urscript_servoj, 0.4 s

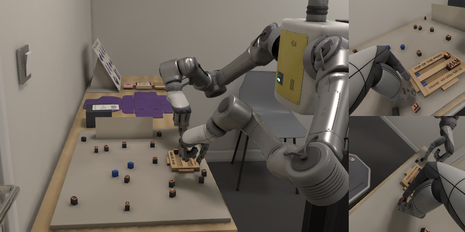R joints 27 45 -29 130 84 -86 -35, 450 -143 80, 0 0 -100, -21 98 0, 4, tips 16 35 134, 17 64 136, 7 48 74, -11 44 65. L joints 32 56 -67 143 15 -69 90, 448 99 73, -6 -34 -94, -99 17 0, 10, tips 15 -32 135, 17 -69 136, 6 -47 79, -11 -44 71. Torso joints 718. Base. Camera 646 1223 577, -11 -95 -31, -99 11 3
servoj([0.4746, 0.7867, -0.5099, 2.2740, 1.4590, -1.5057, -0.6104]) # right
rq_move(245) # right
set_thumb([0.016, 0.035, 0.134]) # right
set_index([0.017, 0.064, 0.136]) # right
set_middle([0.007, 0.048, 0.074]) # right
set_ring([-0.011, 0.044, 0.065]) # right
servoj([0.5544, 0.9845, -1.1734, 2.4998, 0.2541, -1.2088, 1.5638]) # left
rq_move(230) # left
set_thumb([0.015, -0.032, 0.135]) # left
set_index([0.017, -0.069, 0.136]) # left
set_middle([0.006, -0.047, 0.079]) # left
set_ring([-0.011, -0.044, 0.071]) # left
set_torso([0.718])
set_base([0.000, 0.000, 0.0000])

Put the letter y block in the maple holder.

servoj([0.7492, 0.6175, -0.7143, 2.0556, 1.6921, -1.7201, -1.0627]) # right
rq_move(255) # right
set_thumb([0.017, 0.041, 0.133]) # right
set_index([0.018, 0.058, 0.135]) # right
set_ring([-0.011, 0.045, 0.066]) # right
servoj([0.3404, 1.2870, -1.0457, 2.4446, 0.3497, -0.6465, 1.4699]) # left
set_thumb([0.015, -0.031, 0.135]) # left
set_index([0.016, -0.070, 0.135]) # left
set_middle([0.007, -0.047, 0.080]) # left
set_ring([-0.010, -0.044, 0.071]) # left
set_base([0.000, 0.000, 0.0004])
